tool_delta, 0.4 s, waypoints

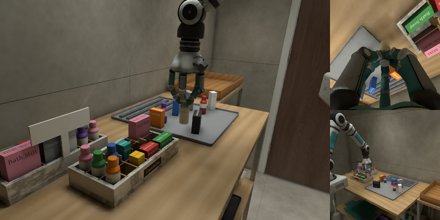R 74 200 694, 0 100 1, -80 0 60, 15, tips 0 -14 146, 13 -4 146, 9 12 146, -10 13 146, -15 -5 146. Base. Camera 354, 1 32 95, 100 -5 0

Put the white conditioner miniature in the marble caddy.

R646490481500500483485t500514491i480507486m488482486r513482487l522507486 B500500500
